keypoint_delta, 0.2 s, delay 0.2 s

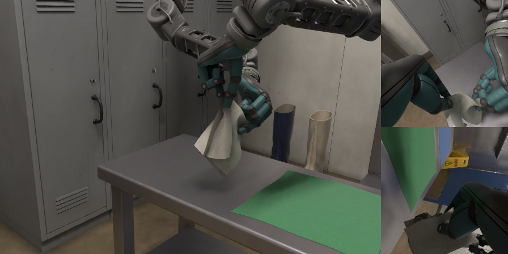R 106 248 778, -58 51 -64, 73 -1 -68, 0, tips 15 39 124, 16 57 125, 7 44 72, -10 40 65. L 67 179 750, 6 100 6, 75 0 -67, 0, tips 15 -34 125, 17 -48 125, 6 -45 63, -10 -43 56. Camera 831, 1 30 95, 100 -2 0

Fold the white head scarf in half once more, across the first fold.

R501509500488482498495483492t500495501i499503501m500500500r500500501 L500499500500500500500500500t502479493i503517492m500500500r500501501
